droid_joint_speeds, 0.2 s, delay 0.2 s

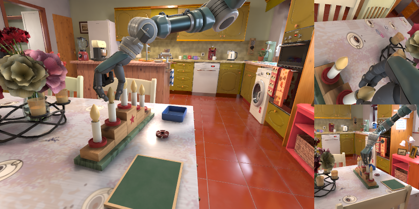R joints 25 50 -52 97 39 -42 20, 516 -186 167, 0 1 -100, 92 40 0, 17, tips 15 29 124, 24 60 125, 7 61 126, -10 42 57, -22 41 52. Torso joints 915. Base. Camera 313 284 297, 12 -95 -30, -99 -13 2

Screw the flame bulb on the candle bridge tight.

[-0.17, -0.74, 0.35, -0.03, -1.12, -1.37, 1.47, 0.98, 0.000, 0.000, 0.000, 0.000, 0.000, 0.000, 0.000, 0.000, 0.000, 0.000, 0.000, 0.000, 0.000, 0.000, 0.000, 0.000, 0.000, 0.000, 0.00]
